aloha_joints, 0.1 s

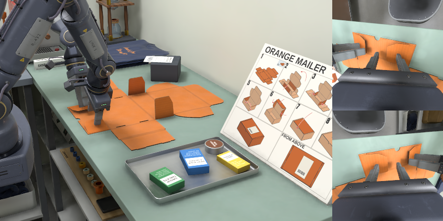R joints -6 34 6 120 5 25 6, 379 -47 34, -1 43 -90, -1 90 43, 50. L joints 0 33 11 121 -2 25 11, 379 63 32, 1 -43 -90, -1 90 -43, 50. Torso joints 463. Base. Camera 4 -1289 625, 41 81 -41, 89 -45 0
[0.007, 0.576, 0.189, 2.119, -0.030, 0.431, 0.188, 0.45, -0.101, 0.591, 0.109, 2.098, 0.087, 0.443, 0.100, 0.46, 0.463, 0.000, 0.000, 0.000]

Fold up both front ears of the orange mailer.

[0.030, 0.565, 0.205, 2.122, -0.020, 0.443, 0.171, 0.46, -0.094, 0.571, 0.112, 2.098, 0.088, 0.462, 0.097, 0.45, 0.463, 0.000, 0.000, 0.000]
